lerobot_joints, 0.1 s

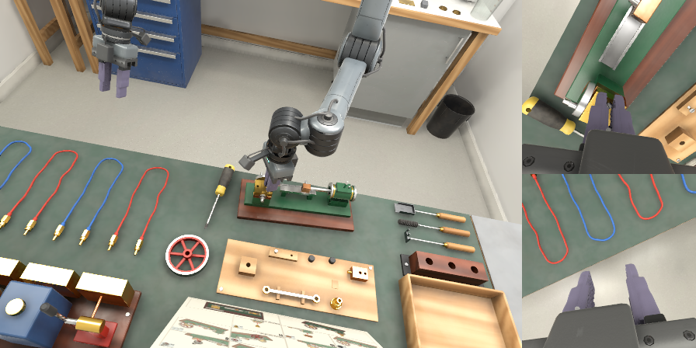R joints -25 11 9 124 -44 -69 45, 358 -280 201, 42 0 -91, 0 -100 0, 40. L joints 0 5 -2 89 -75 -85 -153, 369 190 98, 0 0 -100, 76 65 0, 8. Torso joints 786. Base. Camera 858 270 768, -60 -14 -79, -38 92 13
{"right_j1.pos": -25.2, "right_j2.pos": 11.2, "right_j3.pos": 9.3, "right_j4.pos": 124.0, "right_j5.pos": -43.9, "right_j6.pos": -68.9, "right_j7.pos": 44.6, "right_grip.pos": 42, "left_j1.pos": -0.4, "left_j2.pos": 4.9, "left_j3.pos": -2.1, "left_j4.pos": 89.3, "left_j5.pos": -75.1, "left_j6.pos": -84.8, "left_j7.pos": -152.7, "left_grip.pos": 8, "t1.pos": 785.6, "forward.pos": 0.0, "left.pos": 0.0, "turn_left.pos": 0.0}

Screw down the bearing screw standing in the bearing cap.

{"right_j1.pos": -25.2, "right_j2.pos": 11.1, "right_j3.pos": 9.5, "right_j4.pos": 124.0, "right_j5.pos": -44.1, "right_j6.pos": -69.0, "right_j7.pos": 44.6, "right_grip.pos": 42, "left_j1.pos": 0.1, "left_j2.pos": 5.0, "left_j3.pos": -2.4, "left_j4.pos": 88.9, "left_j5.pos": -76.2, "left_j6.pos": -84.6, "left_j7.pos": -154.8, "left_grip.pos": 0, "t1.pos": 785.5, "forward.pos": -0.1, "left.pos": 0.0, "turn_left.pos": 0.0}
